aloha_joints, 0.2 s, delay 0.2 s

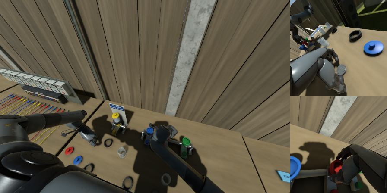R joints 16 15 -59 95 -16 -93 95, 479 -36 101, 1 0 -100, 84 -55 1, 52, tips 17 11 124, 26 79 125, 6 81 125, -15 75 121. L joints 19 78 -64 72 135 -63 -133, 302 494 19, -1 -2 -100, 18 98 -2, 30, tips 18 -14 108, 27 -78 109, 6 -44 75, -13 -40 67. Torso joints 836. Base. Camera 130 26 776, 70 21 -68, 29 -96 0
[0.333, 1.363, -1.125, 1.249, 2.363, -1.107, -2.315, 0.31, 0.018, -0.014, 0.108, 0.027, -0.078, 0.109, 0.006, -0.044, 0.075, -0.013, -0.040, 0.067, 0.286, 0.264, -1.034, 1.650, -0.277, -1.621, 1.663, 0.54, 0.017, 0.011, 0.124, 0.026, 0.079, 0.125, 0.006, 0.081, 0.125, -0.015, 0.075, 0.121, 0.836, 0.000, 0.000, 0.000]

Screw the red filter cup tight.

[0.334, 1.360, -1.124, 1.245, 2.363, -1.109, -2.316, 0.31, 0.018, -0.014, 0.108, 0.026, -0.077, 0.109, 0.006, -0.044, 0.075, -0.013, -0.040, 0.067, 0.363, 0.647, -1.145, 1.879, 0.006, -1.062, 1.111, 0.62, 0.017, 0.008, 0.124, 0.027, 0.084, 0.125, 0.006, 0.085, 0.125, -0.016, 0.085, 0.121, 0.836, 0.000, 0.000, 0.000]
